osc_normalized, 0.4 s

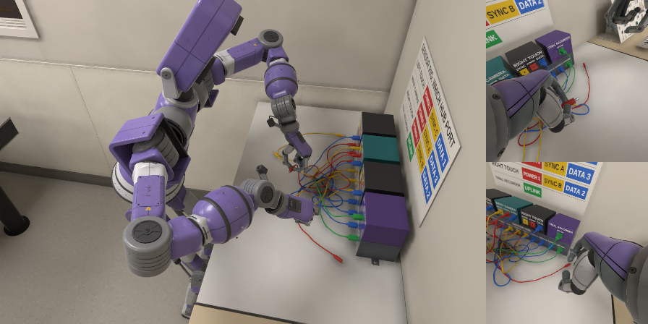R 447 -179 193, 2 34 -94, 100 6 5, 12, tips 17 28 107, 17 66 108, 7 43 74, -10 40 66. L 405 55 139, -20 -29 -93, -93 36 9, 0, tips 19 -36 105, 19 -55 107, 6 -45 63, -10 -43 56. Base. Camera 446 -852 1041, -17 70 -69, 98 20 -3

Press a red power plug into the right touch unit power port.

[0.000, 0.000, 0.000, 0.000, 0.000, 0.000, 0.75, 0.000, 0.000, 0.000, 0.000, 0.000, 0.000, 0.000, 0.000, 0.000, 0.000, 0.000, 0.000, 0.250, -0.011, 0.008, -0.020, 0.056, 0.781, 1.00, 0.000, 0.000, 0.000, 0.000, 0.000, 0.000, 0.000, 0.000, 0.000, 0.000, 0.000, 0.000, 0.000, 0.000, 0.000]
